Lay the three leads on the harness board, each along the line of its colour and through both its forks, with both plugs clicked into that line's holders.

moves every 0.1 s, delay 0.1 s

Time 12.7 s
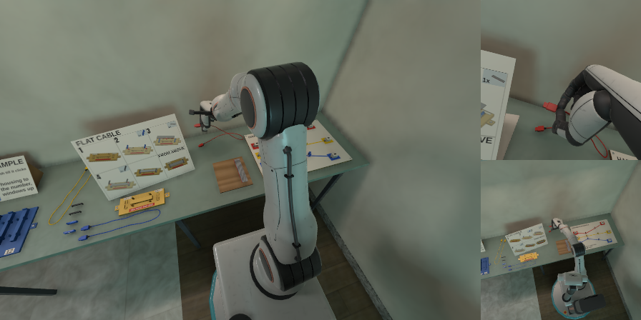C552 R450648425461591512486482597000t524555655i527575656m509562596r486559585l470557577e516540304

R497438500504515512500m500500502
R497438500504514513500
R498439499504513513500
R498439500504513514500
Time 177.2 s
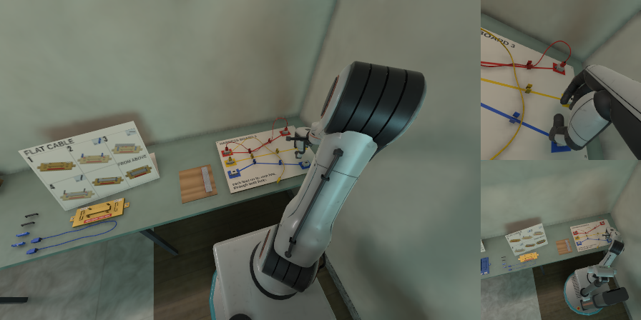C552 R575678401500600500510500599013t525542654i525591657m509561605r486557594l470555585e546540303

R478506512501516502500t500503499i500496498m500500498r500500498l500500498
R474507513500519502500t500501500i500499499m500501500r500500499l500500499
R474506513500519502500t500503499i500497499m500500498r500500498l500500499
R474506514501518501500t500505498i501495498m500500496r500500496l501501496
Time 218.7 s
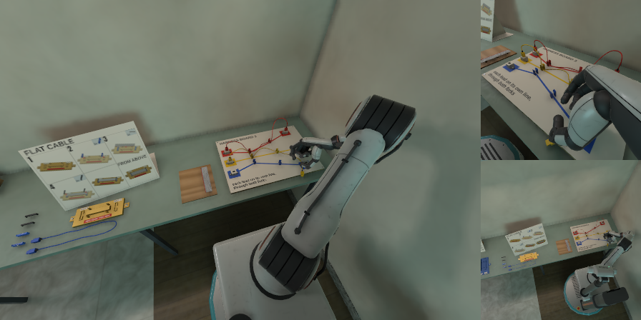C552 R572682385460584465434500575015t524541654i524592656m508562605r486557594l469556584e573566325

R491502499500474500500t501507498i501493498m500500497r500500497l501500498
R496502501499472500500t500498501i500501501m500500502r500500501l500500501
R502502502499473500500t500501500i500497500m499500500r500500499l500500499
R506503504499473500500t499496502i499503502m500500503r500500502l500500502
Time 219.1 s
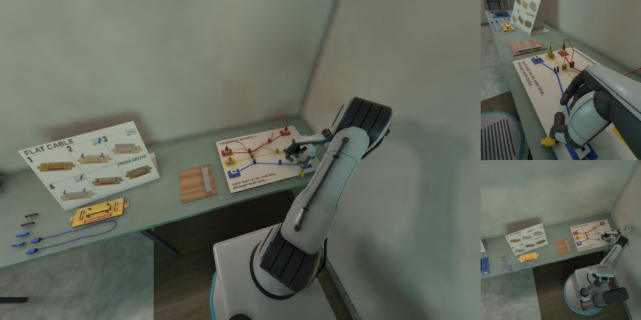C552 R571683384477585452410500543009t525545653i525589655m509561604r486557592l470556583e571575334

R509503505500475500500
R510502507500477500500
R510501506499480500500t500499500
R508502505499483499500
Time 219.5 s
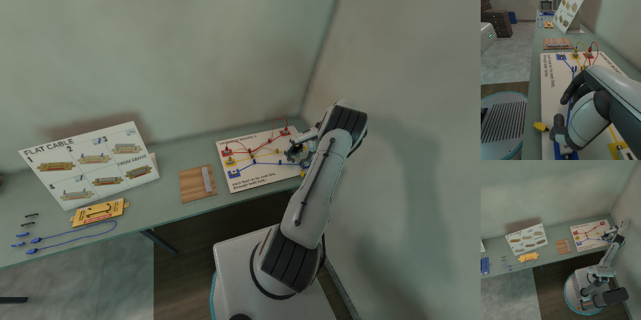C552 R575683386494585448401500512012t524543655i524591657m509561605r486557594l470556585e569583340

R506502504499487499500
R503501503499493500500
R501501501500498500500
hold
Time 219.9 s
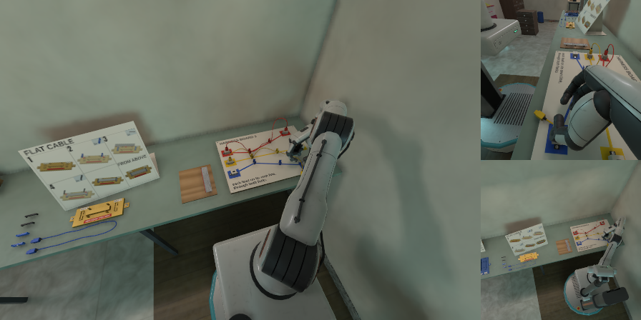C552 R579683389504585447400500492013t524542655i524591657m509561606r486557594l470556585e567591345

hold
hold
R499500499
R501503493i500499500
R504509481499501500500
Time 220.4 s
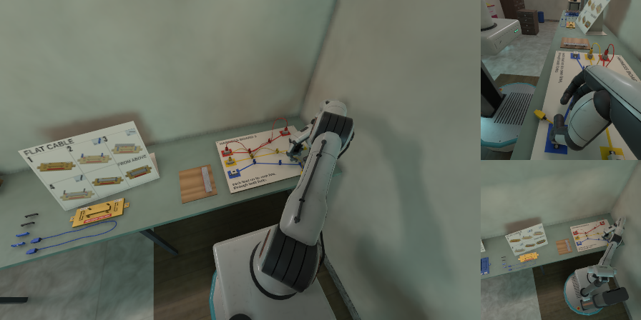C552 R579683388504585447400500492013t524542655i524591657m509561606r486557594l470556585e567591345

R507516473499502500500
R508521472
R506522478
R502517489499500500500
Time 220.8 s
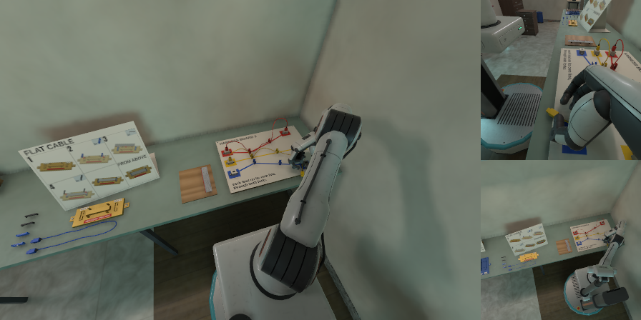C552 R581690378503584446400500494013t524542655i524591657m509561606r486557594l470556585e570586342

R500511498
hold
hold
R500503500
R500504500
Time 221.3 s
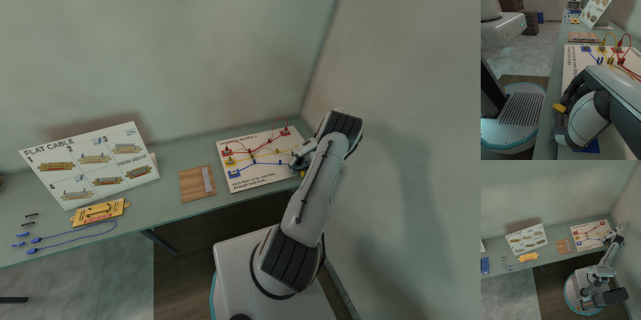C552 R582695376503584445400500494012t524542655i525590656m509561606r486557594l470556585e571588342

Ri499501501
Rt500501500
hold
Ri499501502
Rt500503500i499499501
Rt500505500i500496501
hold
Rt500503500i500496501
Rt500503500i500496501
